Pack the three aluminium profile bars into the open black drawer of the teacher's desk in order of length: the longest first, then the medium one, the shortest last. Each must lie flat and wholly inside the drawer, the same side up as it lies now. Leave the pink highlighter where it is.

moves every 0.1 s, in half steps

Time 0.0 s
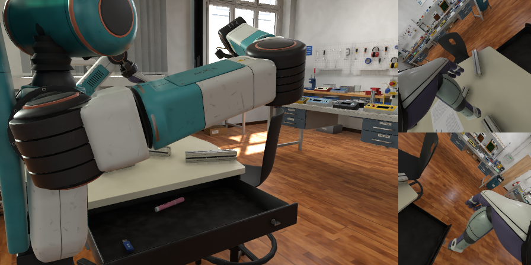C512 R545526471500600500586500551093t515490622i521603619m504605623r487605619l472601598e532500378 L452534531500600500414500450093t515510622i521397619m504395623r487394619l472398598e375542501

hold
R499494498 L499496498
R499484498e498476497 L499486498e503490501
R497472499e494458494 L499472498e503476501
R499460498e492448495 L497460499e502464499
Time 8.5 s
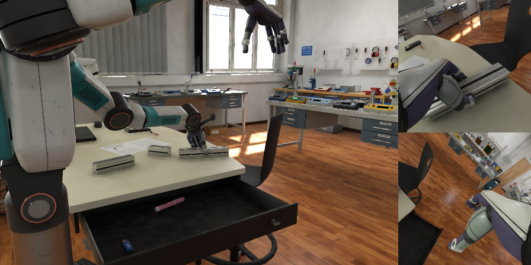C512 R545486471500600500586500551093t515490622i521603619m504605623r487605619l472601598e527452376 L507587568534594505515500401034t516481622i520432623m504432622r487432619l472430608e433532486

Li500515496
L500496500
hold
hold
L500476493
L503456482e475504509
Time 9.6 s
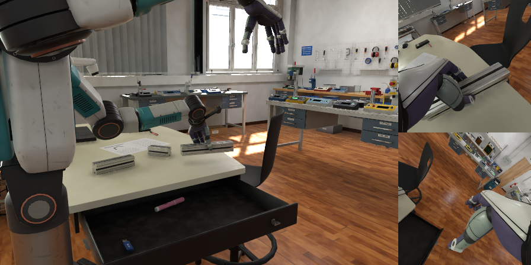C512 R545486471500600500586500551093t515490622i521603619m504605623r487605619l472601598e527453376 L511577548534594508522501402034t516481622i521432623m504432622r487432619l473429608e426540482

R499498498 L522500395500490500500e507530465
L520502396498490501500e508526464
L520506396498490501500e515528460
L519506397500488500500e519528455
L519506397500488500500e523524453
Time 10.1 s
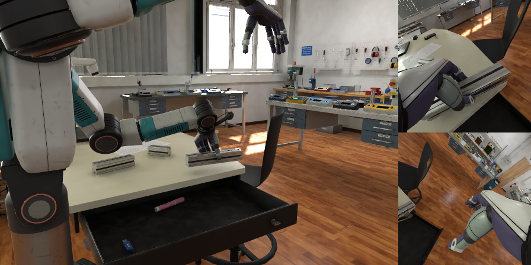C512 R545486471500600500586500551093t515490622i521603619m504605623r487605619l472601598e527453376 L516579519532594512532501405034t516481622i521432623m504432622r487432619l473429608e429548471

L520506396497490499500e526522451
L521510398497490499500e528520450
L521514400500488500500t500475493r501503499e530518449
L520516399500488500500
L520522399500490500500
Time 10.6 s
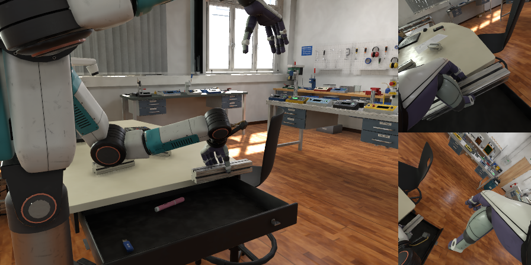C512 R545486471500600500586500551093t515490622i521603619m504605623r487605619l472601598e527453376 L522583491532594515542500409034t515481622i521432623m504432623r488432619l473429608e436554456

L518530404500492500500
L517542410498492501500
L514554421498494501500e521506450
L510566444e511504465
L506568468e505504474
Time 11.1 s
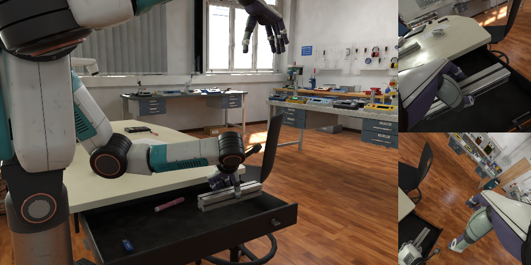C512 R545486471500600500586500551093t515490622i521603619m504605623r487605619l472601598e527452376 L526597469530594517547500412034t515481622i521432623m504432623r488432619l473429608e442556442

L501558486e504504483
L500542496e502502492
L497520499e501502497
hold
L498496501
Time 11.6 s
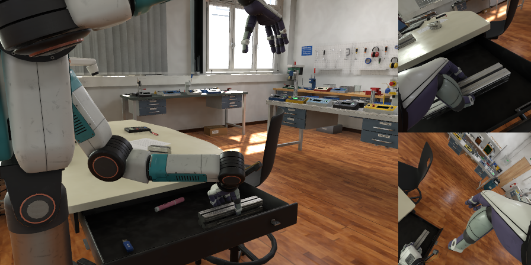C512 R545486470500600500586500550093t515490622i521603619m504605623r487605619l472601598e527452376 L527607467530594516547500412034t515481622i521432623m504432623r488432619l473429608e442557439

L499498503500498500500
hold
hold
hold
L501496497
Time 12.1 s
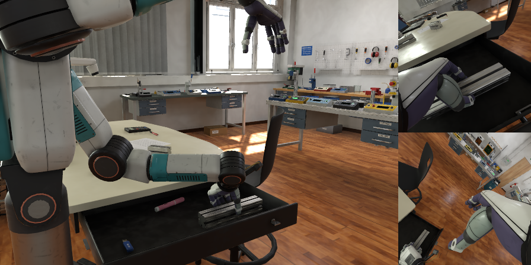C512 R545486471500600500586500551093t515490622i521603619m504605623r487605619l472601598e527453376 L527607467530594517548500412034t515481622i521432623m504432623r488432619l473429608e442557439

L501502497
L499516498
L499522498
L499516498
L498508501
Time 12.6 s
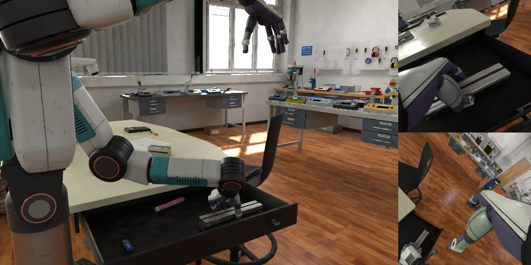C512 R545486471500600500586500551093t515490622i521603619m504605623r487605619l472601598e527452376 L527611467530594517548500412034t515481622i521432623m504432623r488432619l473429608e443557438

hold
Lt502475493m501509497r500502500
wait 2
L499502498t500487498i500507499m500504499r500501500
Lt499500500i499500500m499500500r500500499
L499500498i500499500m500499500l500499500
L500496500t500501500m500499500r500499500
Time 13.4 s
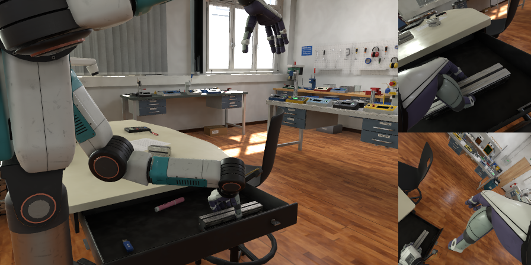C512 R545486471500600500586500551093t515490622i521603619m504605623r487605619l472601598e527452376 L527611467530594516548500412038t515483622i521430623m504430623r488431619l472429608e443557438

L500474500i500499500m500499500r500499500l500498500
L497448502t500501500i500499500m500499500r500498500l500498500
L477430512t500504499i500495500m500495500r500495500l500495499
L455422523499498503500t500506499i500490500m500490500r500489500l500491499e464508534
L437426534497496507500t500507500i500488500m500488500r500487500l500491498e457508541
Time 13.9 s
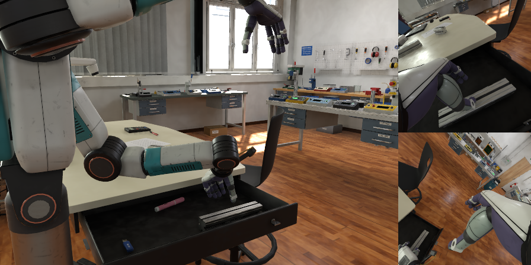C512 R545486471500600500586500551093t515490622i521603619m504605623r487605619l472601598e527453376 L520595471529594516549500413050t515488621i521422623m504422623r488422619l472421607e438558442

L426436541495494508500t500508500i500488500m500488500r500487500l500491498e451506539
L419444543495494508500t500505500i500492500m500492500l500492498e447504540
L415448545495494508500t500502500e449508520
L416452547495494508500m500498500l500497499e458520474
L416454547496494509500t500499500e470524443
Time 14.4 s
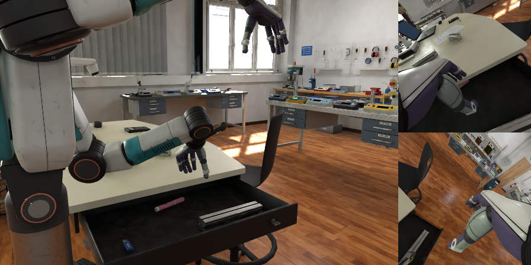C512 R545486471500600500586500551093t515490622i521603619m504605623r487605619l472601598e527453376 L498580483522597513553499415066t515493622i521412623m504412623r487412619l472411604e424561447

L412458547496492509500e477520444
L408462550496492509500e482514455
L408468552496492509500e483510468
L408474552496492509500e482506483
L408482552495492508500e476504496
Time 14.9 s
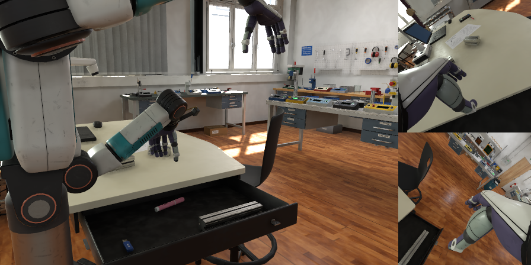C512 R545486471500600500586500551093t515490622i521603619m504605623r487605619l472601598e527453376 L472571497514599509559500419065t515493622i521412623m504412623r487412619l472411604e419565437

L407488551495494508500e470502505
L405494552495494508500
L403500553495492508500
L408508552495494508500
L410512553495494508500
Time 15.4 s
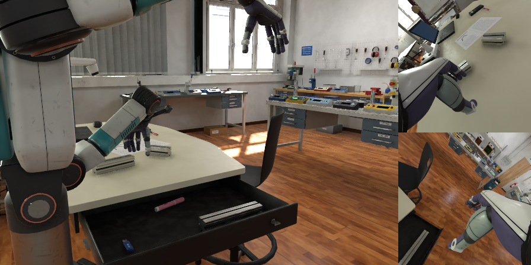C512 R545486471500600500586500551093t515490622i521603619m504605623r487605619l472601598e527452376 L446572512507600505564499423065t515493622i521412623m504412623r487412619l472411604e408565440

L408514552495494508500
L407514551495494508500e450494522
L413514546497494507500e453492522
L423512543497494507500e461492517
L438508533498496504500e471492511
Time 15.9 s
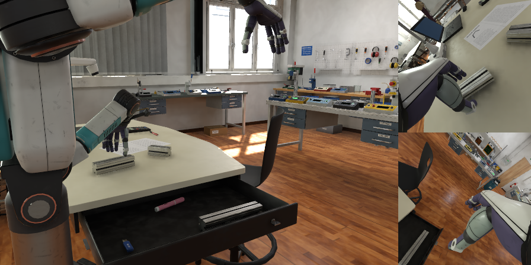C512 R545486471500600500586500551093t515490622i521603619m504605623r487605619l472601598e527453376 L423575525501600500568500426065t515493622i521412623m504412623r487412619l472411604e395563446

L457506522e478494506
L477504509
L492500503
hold
hold
hold
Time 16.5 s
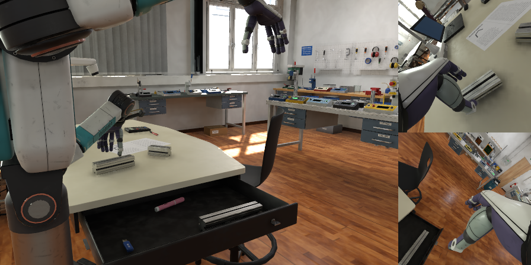C512 R545486471500600500586500551093t515490622i521603619m504605623r487605619l472601598e527453376 L418576527501600500568500427065t515493622i521412623m504412623r487412619l472411604e392563446

hold
hold
L502500499
hold
hold
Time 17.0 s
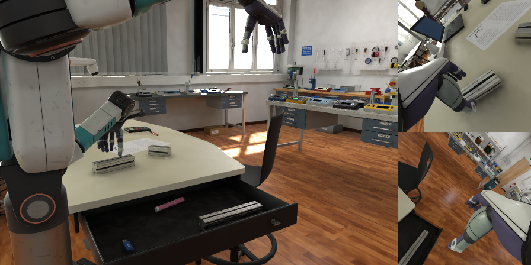C512 R545485470500600500586500550093t515490622i521603619m504605623r487605619l472601598e527452376 L419576527501600501568500426065t515493622i521412623m504412623r487412619l472411604e392563446

R500500500 L499500498
R502500503
L498508501t500498500i500502500m500503500r500504500l500503501
L498522504t500494500i500506500m500507500r500508500l500506502
L499534503t500491500i500509500m500510500r500510500l500509502
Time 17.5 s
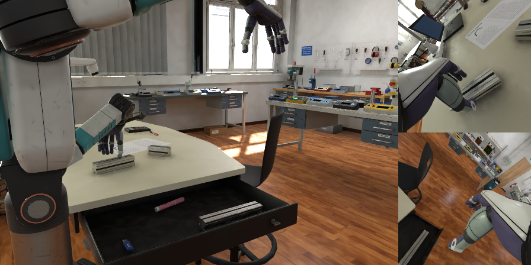C512 R545486471500600500586500551093t515490622i521603619m504605623r487605619l472601598e527453376 L418580528500600500568500427057t515489622i521417623m504417623r487418619l472416606e392563445

R499500498 L500542500t500490500i500510500m500511500r500511500l500510502
L500542500i500510500m500511500r500511500l500510502
L499534498t500495500i500511500m500511500r500511500l500508501
L499522498t500495500i500507500m500505500r500505500l500508500
Lt500506500i500505500m500499500r500498500
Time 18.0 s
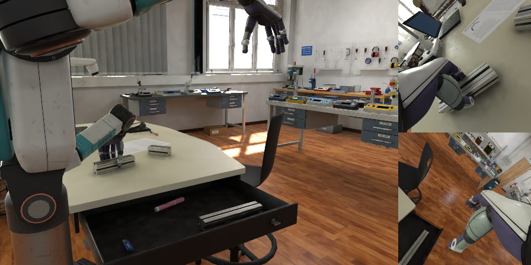C512 R545486471500600500586500551093t515490622i521603619m504605623r487605619l472601598e527453376 L418588528500600501568500426037t515482622i521430623m504430623r487430619l472430608e392564441

Lt501494498i500505499m500502499r500501500l500505500
Lt501483496i500509498m500506498r500503499l500502500
Lt502475493i499514496m500508497l500502500
L500500500t502477494r500503499l501502500
Lt501475493i500517496m501509498
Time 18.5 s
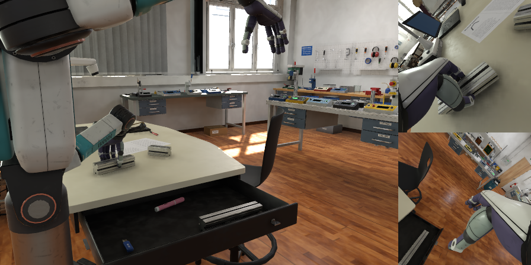C512 R545486471500600500586500551093t515490622i521603619m504605623r487605619l472601598e527453376 L418589528500600501568500427034t516481621i520431623m503431622r487431619l472433608e392564441

L503488498
L510466496
L530452488500502500500l500501500
L564454474500504500500e532500518
L589466466500506500500e543500513
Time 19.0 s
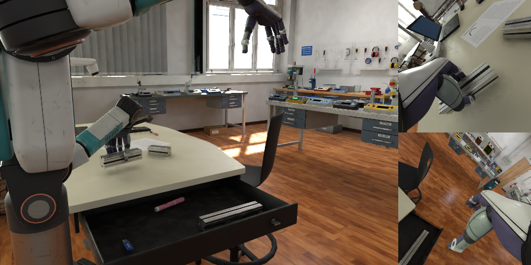C512 R545486471500600500586500551093t515490622i521603619m504605623r487605619l472601598e527453376 L429580524501600501566500425034t516482622i522432623m504432623r487432619l472433608e396564444

L600480464500506500500
L602492463500506500500
L601500461500508500500
L600502460500508500500
L598502461500508500500
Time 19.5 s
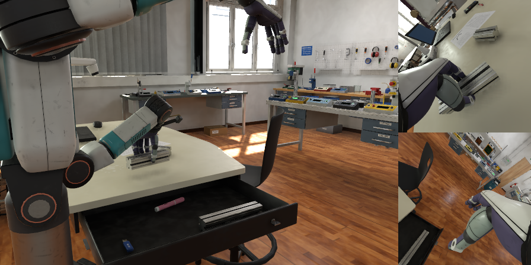C512 R545486471500600500586500551093t515490622i521603619m504605623r487605619l472601598e527452376 L456579513500600501561501421034t516482622i522432623m504432623r487432619l472433608e412564443

L601502461499508498500e559494496
L605502461499508498500
L603504462499508498500
L601504461500508500500
L600506460500508500500
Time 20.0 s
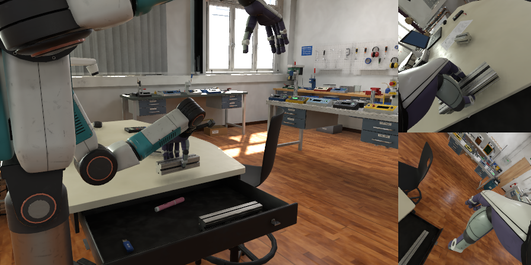C512 R545486471500600500586500550093t515490622i521603619m504605623r487605619l472601598e527453376 L485581502500600501555501417034t516482622i522432623m504432623r487432619l472433608e430561440

L601510461499508498500e561480493
L599514462499508498500e553476510
L596520464500508500500e548474520
L589536466499506498500e544472518
L582554468499506498500e542472514
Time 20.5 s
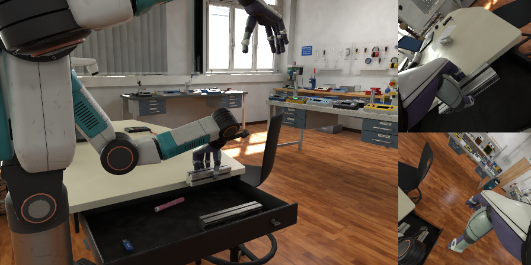C512 R545486471500600500586500551093t515490622i521603619m504605623r487605619l472601598e527452376 L512589492500600500549500413034t516482622i522432623m504432623r487432619l472433608e446554442

L564568474e533476515
L539578483499502498500e522484512
L517574494e512490504
L503558498
L499534498
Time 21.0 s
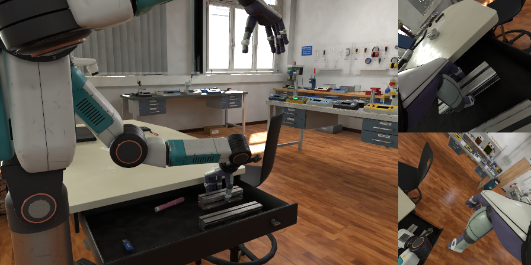C512 R545486471500600500586500551093t515490622i521603619m504605623r487605619l472601598e527452376 L520607489500600500548500412034t516482622i522432623m504432623r487432619l472433608e452550444

L497514499
Lr501501500l500502500
hold
hold
hold
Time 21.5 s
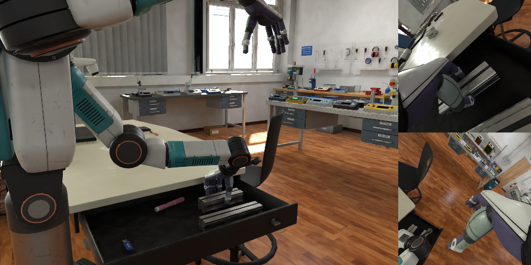C512 R545486470500600500586500550093t515490622i521603619m504605623r487605619l472601598e527453376 L519608489500600500548500412034t516482622i522432623m504432623r488432619l472433608e452550444

L499496498
L499496503
L498496504
hold
hold
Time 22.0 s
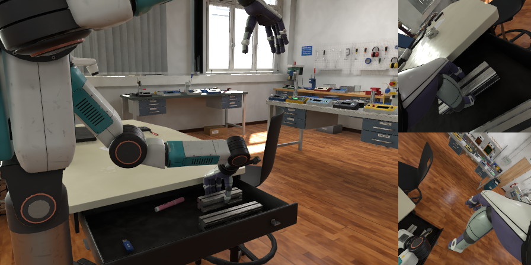C512 R545486471500600500586500551093t515490622i521603619m504605623r487605619l472601598e527453376 L519608490500600500548500412034t516482622i522432623m504432623r488432619l472433608e452550444

hold
L501510497
L501522497e503496505
L499520498i498515497l501502500e502496511
L498512501e500496512
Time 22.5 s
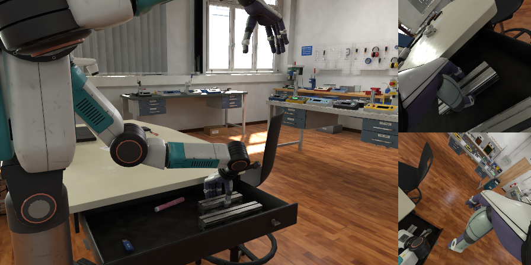C512 R545486471500600500586500551093t515490622i521603619m504605623r487605619l472601598e527453376 L519612489500600500548500412034t516482622i521432623m504432623r488432619l473433608e452549445

L500506500
Ll501504500
hold
hold
L497502499t500487497i500508498m500504498l500501500
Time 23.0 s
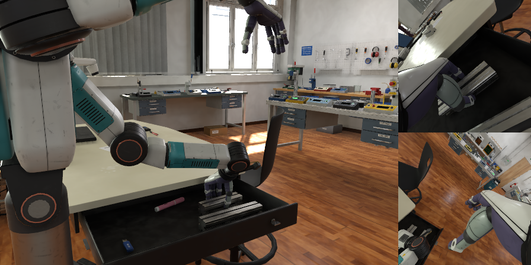C512 R545486471500600500586500551093t515490622i521603619m504605623r487605619l472601598e527452376 L519612489500600500548500412034t516482622i520432623m504432623r488432619l473435608e453549446

L497504499t499500500i501500500m500499500r500499500l500499500
L499502498t499500500i500499500
L499496498t499500500m500499500l501500500
L499476498t500500499i499499500m500499500r500498500l500498500
L498452501t500501500i500499500m500499500r500498500l500497500
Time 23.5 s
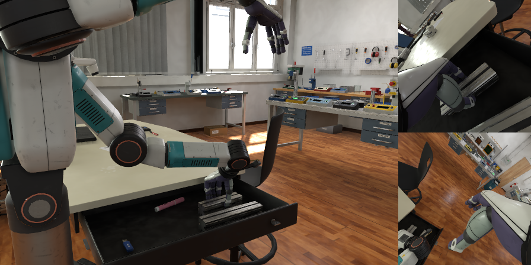C512 R546486471500600500586500551093t515490622i521603619m504605623r487605619l472601598e527453376 L519609489500600500548500412039t516484622i520429623m504430623r488430619l473433608e452549446

L496426505500504500500t500504500i500495500m500495500r500494500l500495500
L493408507500508500500t500507500i500489500m500490500r500491500l500490499
L488400515500512500500t500507500i501488500m500488500r500488500l500488498
L482402525501518502500t499508500i501489500m500488500r500488500l500486497e475500539
L475408536501522502500i501492499m500491499r499490500e469498549
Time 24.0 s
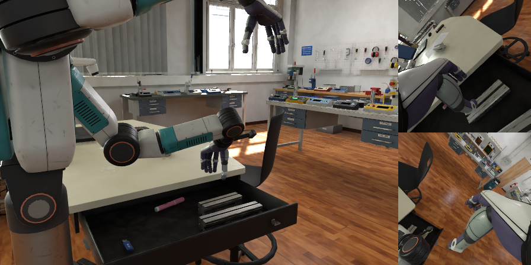C512 R545486471500600500586500551093t515490622i521603619m504605623r487605619l472601598e527452376 L516584494500600501537501407063t515494622i521415623m504416623r488415619l473417606e446551452

L467416546500522500500t500502500m500495500l499492498e464496553
L455434561500522500500t500499500
L445454571500522500500t500498500
L441472579498522501500
L438484583500522500500
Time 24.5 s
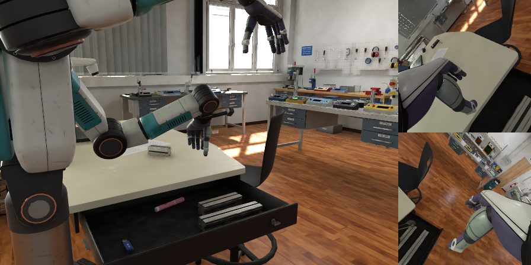C512 R545486471500600500586500551093t515490622i521603619m504605623r487605619l472601598e527453376 L503570513500600500516500401066t515493622i521412623m504412623r487411619l472411604e433550466

L437494584500524500500
L437502584500524500500e424488545
L438506583500522500500e425484542
L439508584500522500500
L438510583502524499500
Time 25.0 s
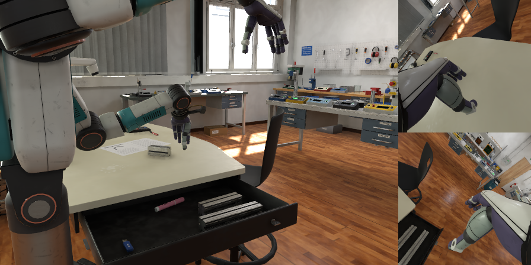C512 R545486471500600500586500551093t515490622i521603619m504605623r487605619l472601598e527453376 L486572536500600500494500400066t515493622i521412623m504412623r487411619l472411604e413547478

L438510583502524499500
L438510583500522500500
L438508583500522500500
R499498498 L437508581502522499500
L440508582502520499500
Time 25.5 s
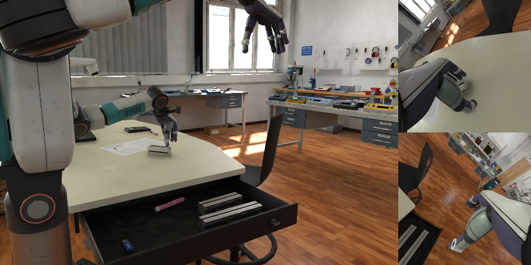C512 R545486470500600500586500550093t515490622i521603619m504605623r487605619l472601598e527453376 L469575559500600500472500404066t515493622i521412623m504412623r487411619l472411604e398540485

L443510575500518500500
L449508567500514500500
L459504551502510499500
L473502536
L487502517
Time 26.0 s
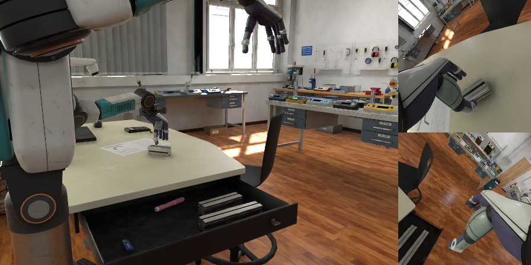C512 R545486471500600500586500551093t515490622i521603619m504605623r487605619l472601598e527453376 L458577574500600500462500407066t515493622i521412623m504412623r487411619l472411604e394533490

L496500505500500500500
L502498499
hold
L499502498t500499500i500501500m500502500r500503500l500501500
L497514499t500495500i500504500m500505500r500506500l500505501
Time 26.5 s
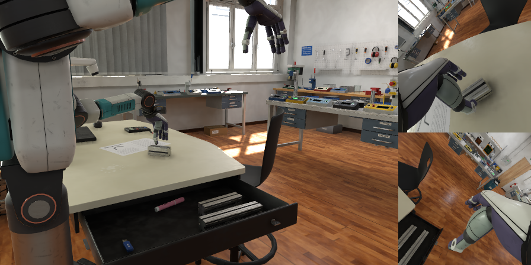C512 R545486471500600500586500551093t515490622i521603619m504605623r487605619l472601598e527453376 L458577574500600500462500407064t515492622i521413623m504413623r487413619l472412604e394533490

L496528498t500492500i500508500m500508500r500509500l500508502
L496538498t500490500i500510500m500510500r500511500l500505502
L499540498t500491500i500510500m500511500r500511500l501504501
L500536500i500511500m500511500r500511500l501506501
L500526500t500495500i500511500m500508500r500510500l500508501
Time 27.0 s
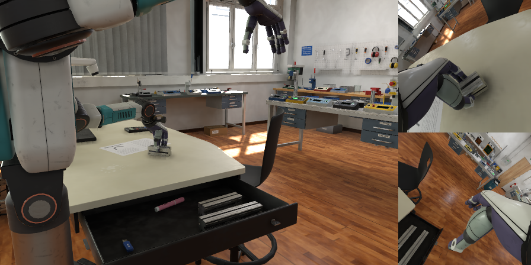C512 R546486471500600500586500551093t515490622i521603619m504605623r487605619l472601598e527453376 L458586574500600500462500407039t515481622i521426623m504428623r487428619l473420607e395536488

L499512498t500507500i500506500m500506500r500504500l500508501
Lt500500499i500502499m500502499r501500500l500508501
R500498500 L499502498t501487497i500505499m500502499r501502500l500508500
R503500501 L503500501t502477495i500511498m500505498
R502500499 L503500501t502477494i499514497m500507498r500503499
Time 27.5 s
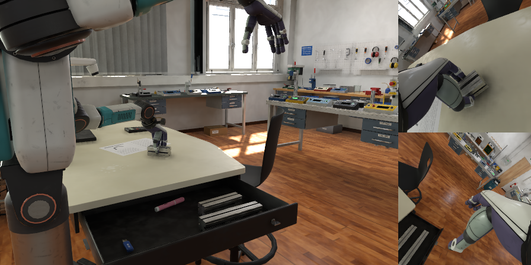C512 R545486471500600500586500551093t515490622i521603619m504605623r487605619l472601598e527453376 L457588574500600500462500407035t516482622i521431623m504431623r488432620l472433607e395536488

Lt502475493i499518496m500511497r500504499
L501496497l500504500
L501478494r500503500
L501458486500498500500t501474493
L508450455500492500500l501500500e470500493
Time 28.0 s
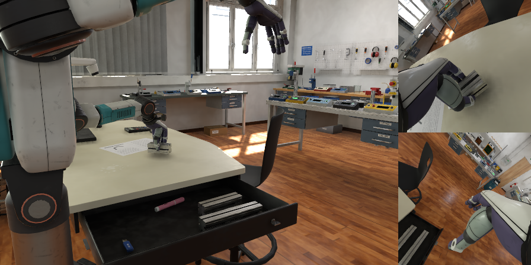C512 R545486471500600500586500551093t515490622i521603619m504605623r487605619l472601598e527453376 L458584573500600500463500407034t516482622i521433623m504433623r488434619l472436608e394536488

L518454426500484500500e470512481
L523466408500480500500t500473492m501508497r500503499e480526472
L526480402500478500500e492534468
L529490398500476500500e505536466
L529494398498476501500l499499500e514536466
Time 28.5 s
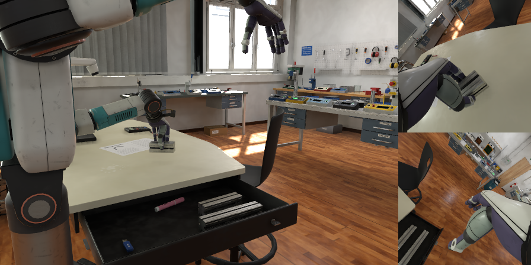C512 R545486471500600500586500551093t515490622i521603619m504605623r487605619l472601598e527453376 L465576546501600501483501401034t516483622i521433623m504433623r488434619l473435608e389543480

L527496399498476501500e522536463
L529496398498474501500e528536462
L527496396498474501500e533534463
L527496396500474500500e540534461
L527496396500474500500e545532458
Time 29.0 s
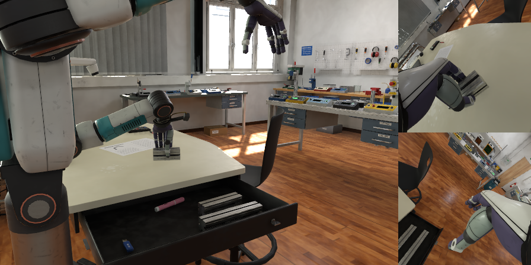C512 R545486470500600500586500550093t515490622i521603619m504605623r487605619l472601598e527453376 L472575518501600501507501400034t516482622i521433623m504433623r487434619l472434608e397552470

R499498498 L528498401498476501500e547530459
R501500502 L525500414498480501500e542524462
L521502428498482501500
L520504434500484500500e553534422
L522510421500482500500e570546370
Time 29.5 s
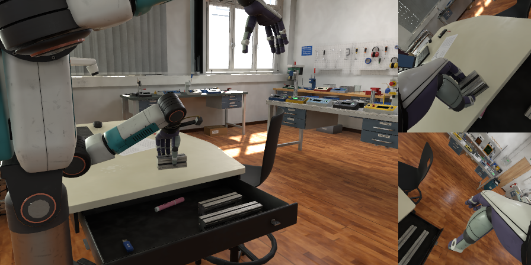C512 R545486471500600500586500551093t515490622i521603619m504605623r487605619l472601598e527453376 L478576496501600501526501403034t516482622i521433623m504433623r487434619l472434608e409560455

L524518405498478501500e569536354
L526530404498476501500e550518380
L523546411500478500500
L519566427500482500500e506504445
L515580441500486500500t499473492i500516496l501500500e492504479
